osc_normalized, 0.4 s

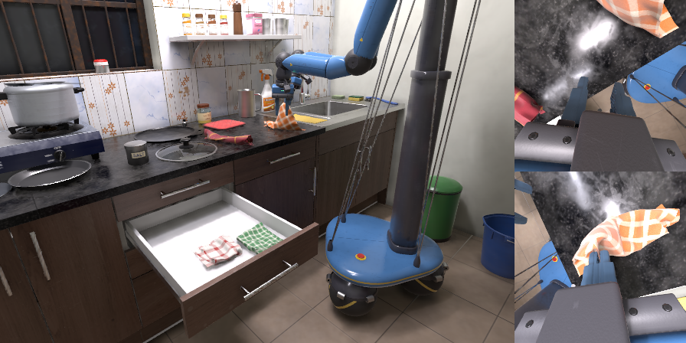R 466 -151 931, 19 29 -94, 66 -75 -10, 2. L 472 -2 913, 7 -14 -99, -99 -15 -5, 34. Base. Camera 267 1377 1182, 22 -90 -37, -97 -22 -4

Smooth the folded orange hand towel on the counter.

[0.060, -0.039, -0.060, 0.119, -0.003, 0.151, 0.96, -0.086, -0.052, -0.037, 0.009, 0.022, 0.401, 0.29, 0.000, 0.000, 0.000]
